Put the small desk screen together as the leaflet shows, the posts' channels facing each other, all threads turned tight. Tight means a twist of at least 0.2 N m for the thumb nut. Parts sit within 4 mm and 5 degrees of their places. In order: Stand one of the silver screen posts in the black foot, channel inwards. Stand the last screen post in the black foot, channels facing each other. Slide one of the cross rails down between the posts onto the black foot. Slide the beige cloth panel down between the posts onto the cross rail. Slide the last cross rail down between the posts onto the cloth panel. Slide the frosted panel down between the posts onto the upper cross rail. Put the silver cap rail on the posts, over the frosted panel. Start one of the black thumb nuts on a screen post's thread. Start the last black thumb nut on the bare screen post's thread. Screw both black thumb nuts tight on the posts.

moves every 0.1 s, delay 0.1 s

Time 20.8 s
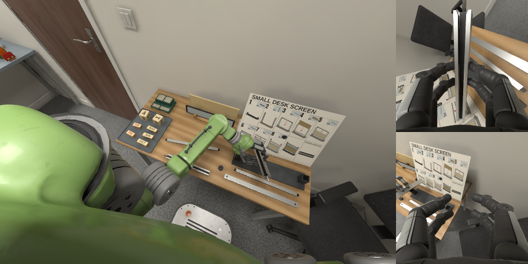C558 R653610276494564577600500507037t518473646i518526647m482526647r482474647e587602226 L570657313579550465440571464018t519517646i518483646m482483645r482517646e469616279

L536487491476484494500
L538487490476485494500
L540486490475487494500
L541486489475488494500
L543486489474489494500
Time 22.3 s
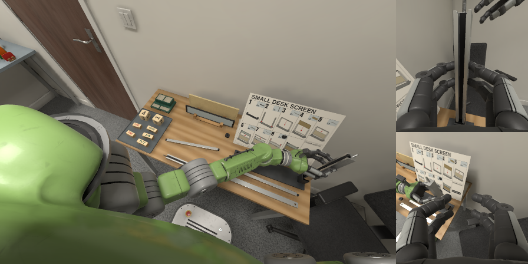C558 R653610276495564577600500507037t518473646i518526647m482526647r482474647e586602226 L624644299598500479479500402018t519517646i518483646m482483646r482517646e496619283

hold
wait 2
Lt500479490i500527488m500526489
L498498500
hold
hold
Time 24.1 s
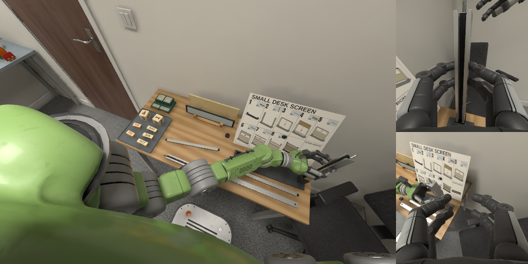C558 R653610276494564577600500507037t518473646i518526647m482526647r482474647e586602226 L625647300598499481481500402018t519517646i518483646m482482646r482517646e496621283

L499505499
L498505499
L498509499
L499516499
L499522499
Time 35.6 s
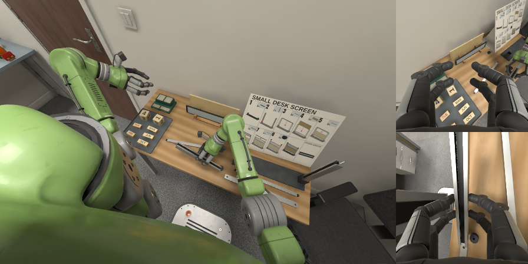C559 R504673323447583483524534591019t518483645i518518645m482518645r482483645e545622255 L442611381568564536547499412034t519525646i518475646m482475646r482525646e436602298

R527488502507500517500
R527489502507501517500
R526490502507501517500
R525490502508502517500
R525490502508502516500
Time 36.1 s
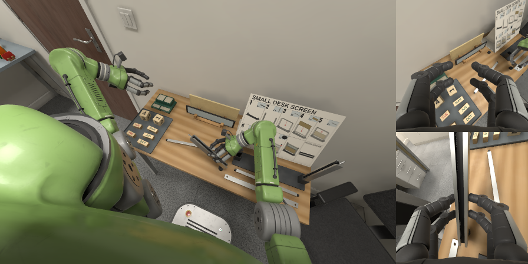C559 R517667325423563494515527595019t518483645i518518645m482518645r482483645e552624252 L442611381568564536547499412034t519525646i518475646m482475646r482525646e436602298

R525489502508502516500
R525489502508502516500e513504502
R526489502509503516500e513504503
R527489503509503516500e514502504
R528488503509503516500
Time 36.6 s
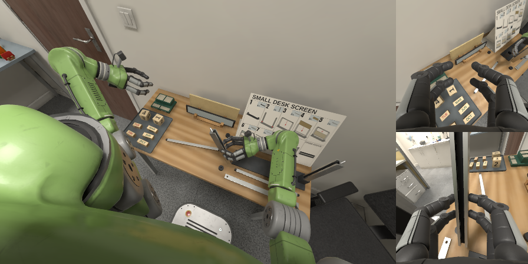C559 R531659327407537507514515598019t518483645i518518645m482518645r482483645e559625252 L442610381568564536547499412034t519525646i518475646m482475646r482525646e436601298

R529488503509504516500
R530488503509504515500
R532488503509504515500
R533490503508504513500
R526497503505503509500
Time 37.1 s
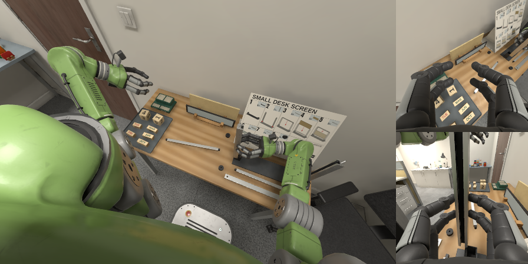C559 R549652329402505519519501598019t518483645i518518645m482518645r482483645e569623257 L442610381568564536547499412034t519525646i518475646m482475646r482525646e436601298

R517504502503502505500
R508504500
hold
hold
hold
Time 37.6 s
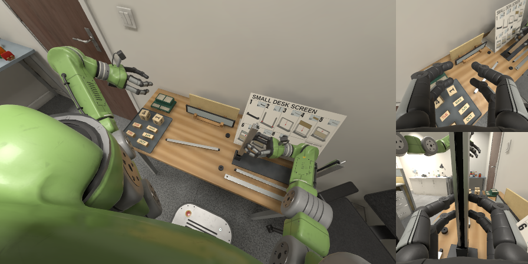C559 R554653330402500521521500598019t518483645i518518645m482518645r482483645e573622260 L442610381568564536547499412034t519525646i518475646m482475646r482525646e435601298

hold
hold
R499502499499499500500
R498505498
R499506498
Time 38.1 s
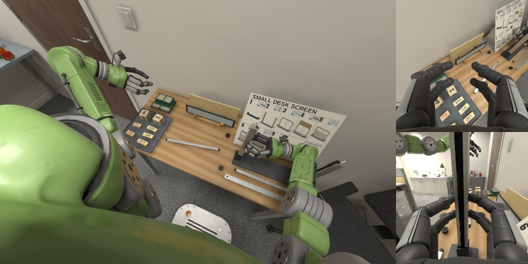C559 R553654330402500520520501598019t518483645i518518645m482518645r482483645e573623260 L442610381568564536547499412034t519525646i518475646m482475646r482525646e436601298

R500505498500500501500
R500505499
R500505499
R500506498
R500509498
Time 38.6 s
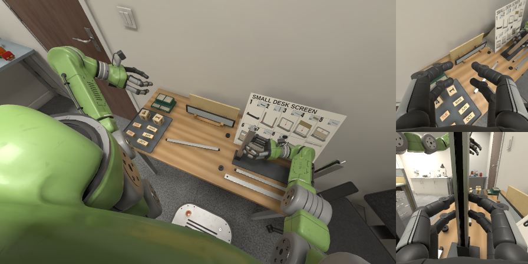C559 R553658330402499520520501598019t518483645i518517645m482518645r482483645e574623262 L442610381568564536547499412034t519525646i518475646m482475646r482525646e436601298

R500516499i500467481m500466481r500529486
R500522499
R500517499
R500509498
R500504498 L500499498
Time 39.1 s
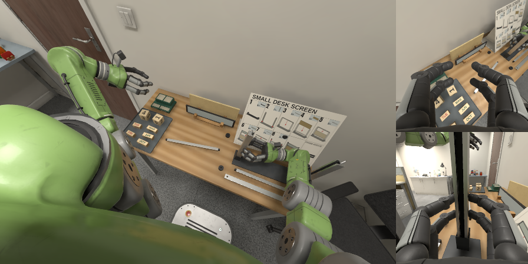C559 R553666330402499520520501598019t518483645i518517645m482518645r482483645e576624265 L442610381568564536547499412034t519525646i518475646m482475646r482525646e435601298

R500503498
hold
hold
hold
Rt500515494i500474487m500474487r500523491
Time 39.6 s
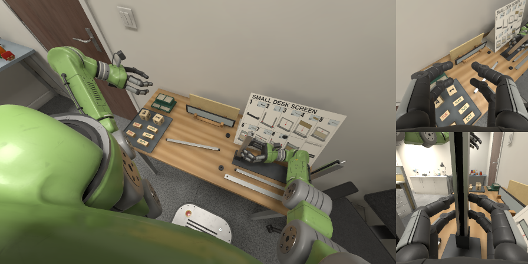C559 R553667330402499520520501598019t518483645i518517645m482518645r482483645e577624266 L442610381568564536547499412034t519525646i518475646m482475646r482525646e436601298

Rt500505499i500491497m500490497r500508498
Rt500499500i500501500m500501500r500500501
Ri500501500m500501500r500499500
Rt500499500i500502500m500502500r500499500
R500500498500500498500t500498500i500502500m500502500r500498499
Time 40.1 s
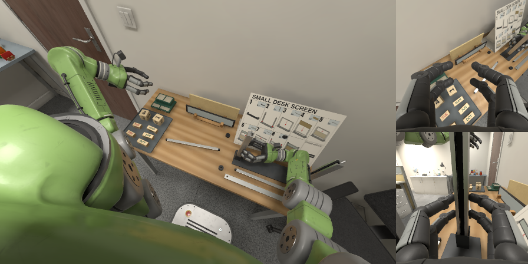C559 R553667330402499520520501598023t519481645i518520646m482520646r482481646e577624266 L442610381568564536547499412034t519525646i518475646m482475646r482525646e436601298

R505497498499500492500t500494500i500506500m500506500r500494500
R510494497497501486500t500493500i500507500m500507500r500493500
R512493496497502483500t500494501r500493501
R512493496497502482500i500503501
R512493497497502482500t500498501
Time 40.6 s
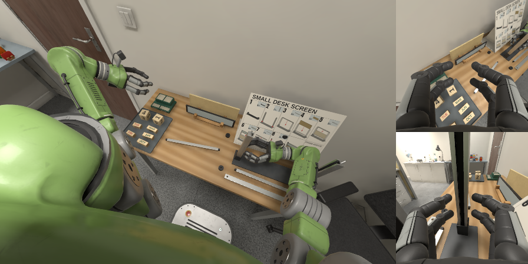C559 R558666329406525522522500597038t519473646i518527646m482527646r482474646e573625258 L442610381568564536547499412034t519525646i518475646m482475646r482525646e436601298

R512494497498502482500
R512495497498501482500m500500501r500499500
R511495497497501482500
R511494496497501482500i500501500
R510494496498501484500
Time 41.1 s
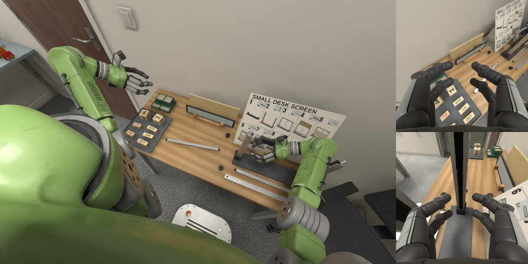C559 R566664327422559522525497597040t519472647i518528647m482528647r482472647e568624252 L442610381568564536547499412034t519525646i518475646m482475646r482525646e436601298

R507496498499501490500
hold
R500500499
hold
hold
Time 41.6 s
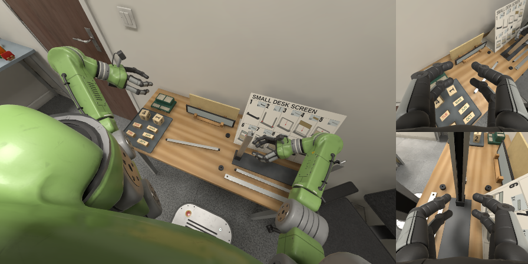C559 R567663327426564522526496597040t519472647i518528647m482528647r482472647e567623251 L442610381568564536547499412034t519525646i518475646m482475646r482525646e436601298

hold
R499500498
hold
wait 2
R500498499 L500497499
R500493499e500497500 L500492499e500495500
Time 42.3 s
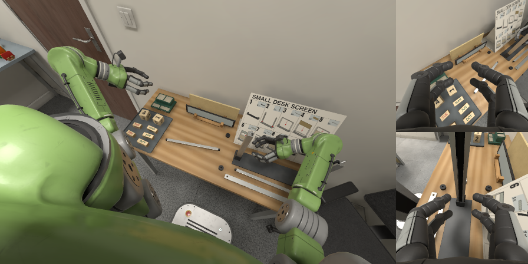C559 R567663327426564522526496597040t519472647i518528647m482528647r482472647e567623251 L442610381568564536547499412034t519525646i518475646m482475646r482525646e436601298

R500486499e500493500 L500486498e500490501
R500486499e500490501 L500486498e500489501
R501490498e500490501 L500489498e500490500
R501490499e500490500 L501490499e501491500
R500490499e500490500 L501490499e501491500
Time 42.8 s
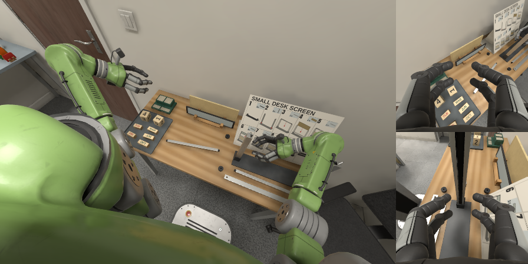C559 R567662327426564522526496597040t519472647i518528647m482528647r482472647e567623251 L442608381568564536547499412034t519525646i518475646m482475646r482525646e436600298

R500490499e500490500 L500489499e500490500
R500490499e500490500 L500489498e500490500
R500488499e500490500 L500489498e500490500
R500489498e500490500 L500489498e500490500
R501489498e500490500 L500489499e500490501
